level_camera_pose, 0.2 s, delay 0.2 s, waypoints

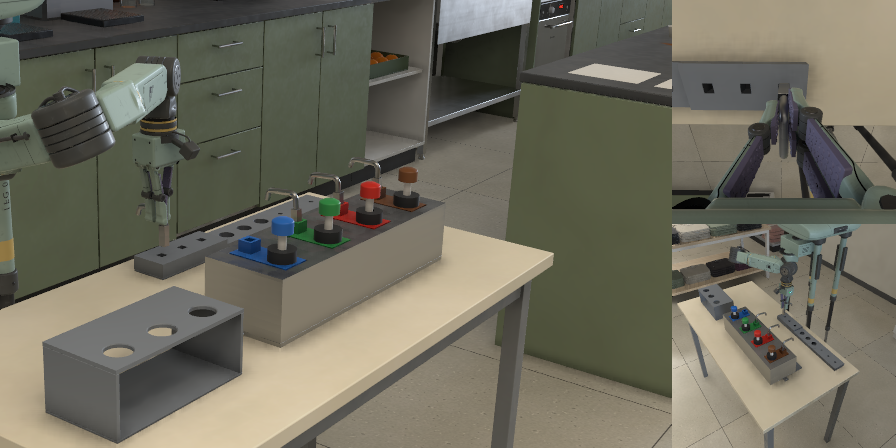R -284 641 1903, 2 100 -1, -56 0 -83, 9. Base. Camera 753, 2 32 95, 100 -5 0
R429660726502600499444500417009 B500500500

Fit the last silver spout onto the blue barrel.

R435651720502600499444500417000
